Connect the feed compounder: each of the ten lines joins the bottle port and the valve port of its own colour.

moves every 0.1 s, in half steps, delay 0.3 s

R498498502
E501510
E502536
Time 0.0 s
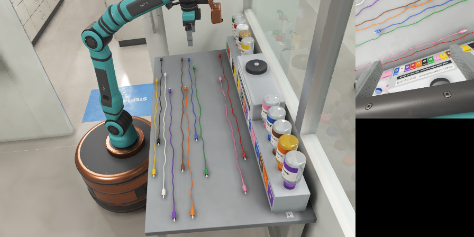C543 R499661541500600500511500599110

E504569
E506596
E506605
E506593
E504563
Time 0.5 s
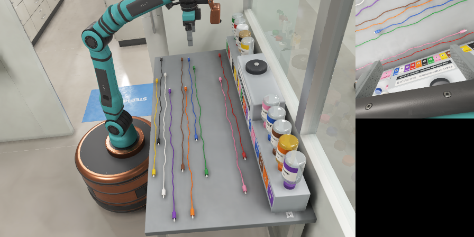C543 R499661541500600500511500599110

hold
hold
hold
hold
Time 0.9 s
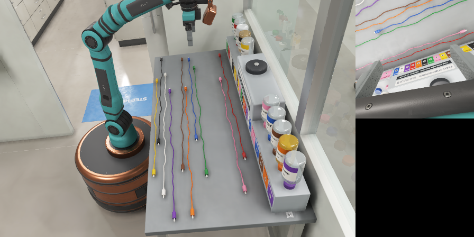C543 R499661541500600500511500599110

hold
hold
R505506487500504496460
R515516472499510492460
R528534446498518486460
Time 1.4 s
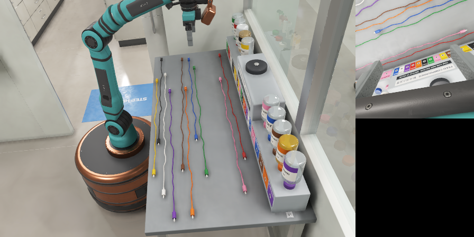C543 R499661541500600500511500599110

R543550426495526480460
R554568405492536473468
R564582390490542467500
R568592381487546464500
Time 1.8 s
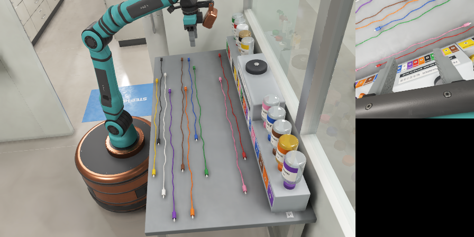C543 R502664536504600500517500599049

R571598378484548463500
R570602379479550463500
R570604380477552464500
R568604383475552466500
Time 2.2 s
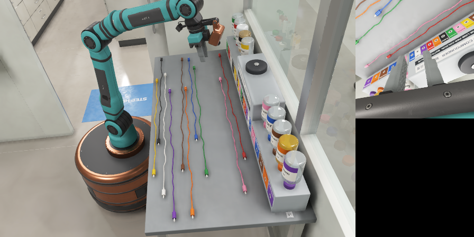C543 R514680517522597490542500591027

R568606385472552468500
R566610388472550469500
R563614392471550472500
R559620398470548476500
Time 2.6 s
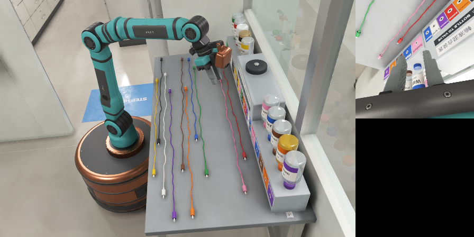C543 R524694500532591474563500578027

R556624405470546479500
R552632414473544482500
R545636424476540486500
R536638438480536491500
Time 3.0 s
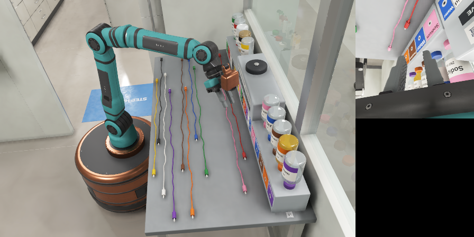C543 R534713482534580451582500557027

R529632452483530494500
R519612467489522495500
R510588480493516497500
R503554491
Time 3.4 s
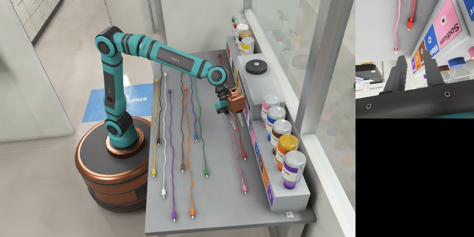C543 R541735470527571435592500538027

hold
R500508500
hold
R499498502
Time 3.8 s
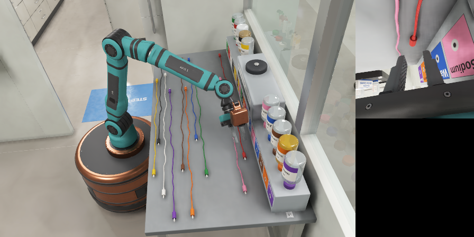C543 R543749466522568430595500530027

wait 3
R497494503
hold
R497494503
hold
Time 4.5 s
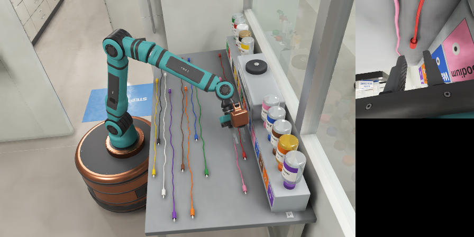C543 R543749466522568430595500530027

hold
R500498492
R504500480
R509506463
R511514451500502500500
R510530453
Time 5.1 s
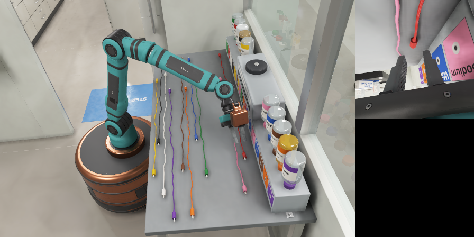C543 R543749466522568430595500530027

R508544461
R505546476
R503538490
R501524498
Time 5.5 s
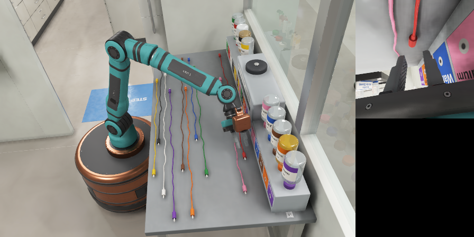C543 R545752460521568430596500529027

hold
hold
hold
R498496501500500500472
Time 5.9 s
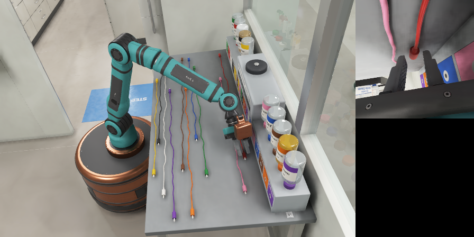C543 R546759456521568430596500529027

hold
hold
R499498502
hold
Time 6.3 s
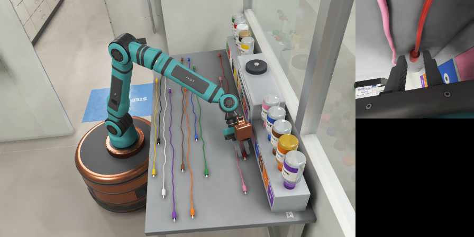C543 R546759456521568430596500529014

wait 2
R496482501
R491462502501498498500
R477434501501492498500
R461410503500486500500
R443390509500476500500
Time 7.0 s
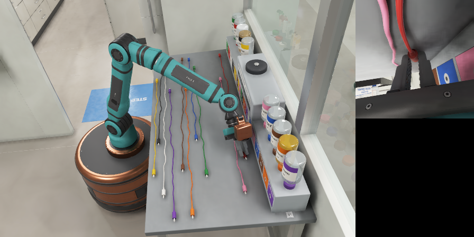C543 R546758456521568430596500529013

R428382524500466500500
R430396555500452500500
R439418587498442499500
R454444611498436499500
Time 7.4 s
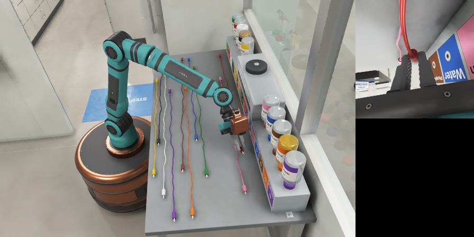C543 R541747457525569432594500535013

R463462628499434497500
R471476636501434498500
R478484641501432499500
R483492644500432500500
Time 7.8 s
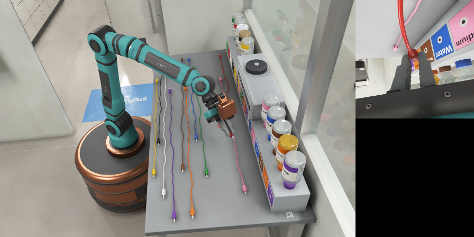C543 R530733470546568443577500563013

R490498644500430500500
R500504642502430499500
R514514637502432499500
R541534619502436499500
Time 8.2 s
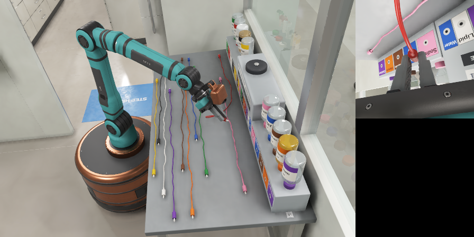C543 R527731492563568463550501587013

R568554597502442499500
R589570566502454500500
R595576537502468500500
R583568517502480500500
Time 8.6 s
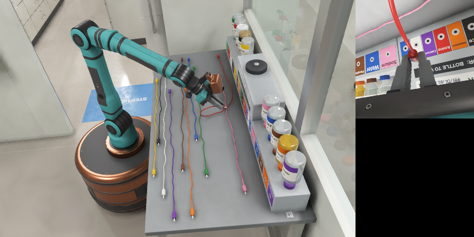C543 R529732510572568485520501598013

R564554507
R538532504
hold
hold
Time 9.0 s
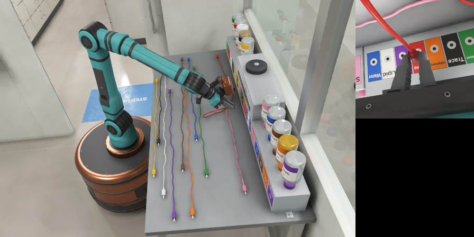C543 R543744518573568501499500600013

R500500502
hold
hold
hold
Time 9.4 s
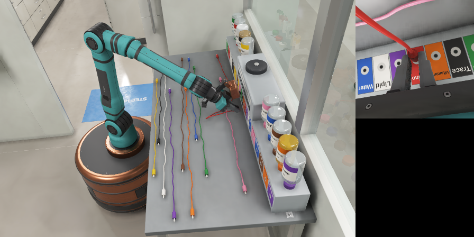C543 R547748518573568502497500600013

hold
hold
hold
hold
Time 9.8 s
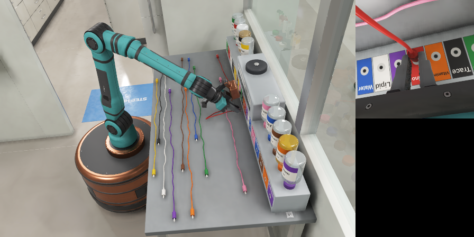C543 R548748518573568502497500600013

hold
hold
hold
R506498502
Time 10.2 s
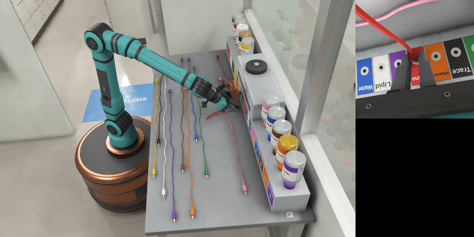C543 R548748518573568502497500600013

R512498502
R520498503
R522498503
R524498503
R526496503
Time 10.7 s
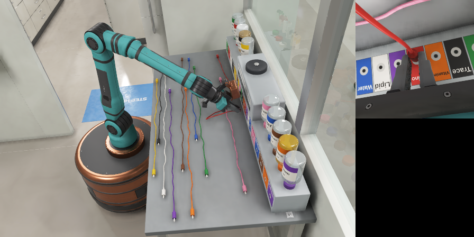C543 R548748518573568502497500600013

R524496503
R522496503
hold
hold
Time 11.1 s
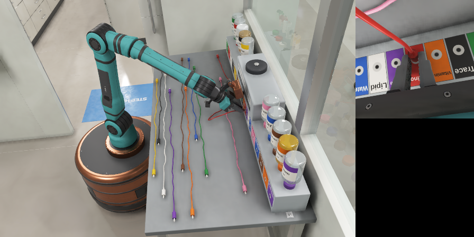C543 R552749518573569502497500600013

hold
hold
R502496502
R496496502
